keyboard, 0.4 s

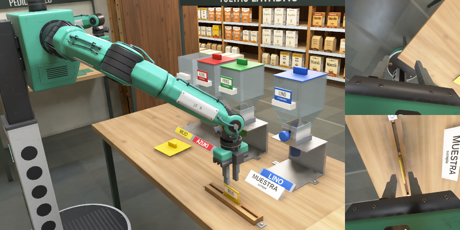R 148 609 951, 0 100 1, 85 -1 53, 27. L -437 349 1921, 0 100 1, 86 1 -50, 60. Base. Camera 710, -3 36 93, 100 8 0

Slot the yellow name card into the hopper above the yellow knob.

R> d1 f26 s1
